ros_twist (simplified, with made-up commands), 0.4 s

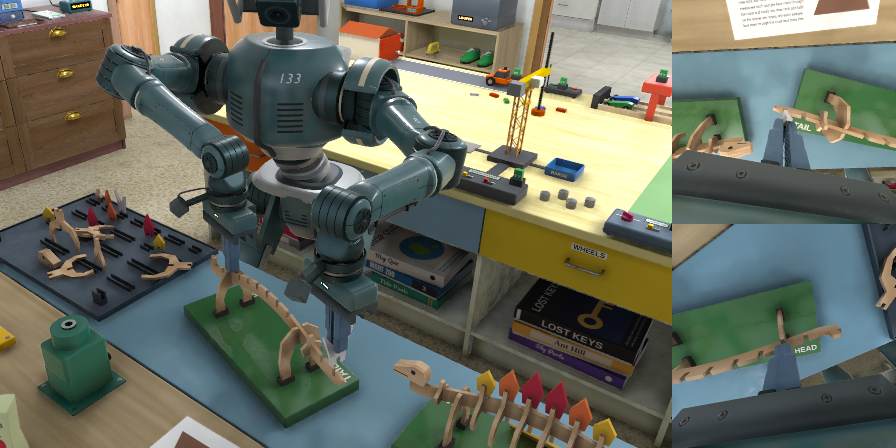R 439 105 124, 0 -1 -100, -48 -88 1, 0. L 588 377 156, 0 0 -100, -48 -88 0, 5. Base. Camera 1248 651 745, -80 -34 -49, -40 91 3

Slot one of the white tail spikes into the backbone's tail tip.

right_twist: {linear: {x: 0.000, y: 0.000, z: -0.004}, angular: {x: 0.00, y: 0.00, z: -0.01}}
right_gripper: {position: 0.001}
left_twist: {linear: {x: 0.002, y: 0.000, z: -0.007}, angular: {x: 0.00, y: 0.00, z: 0.00}}
left_gripper: {position: 0.000}
cmd_vel: {linear: {x: 0.000, y: 0.000}, angular: {z: 0.000}}
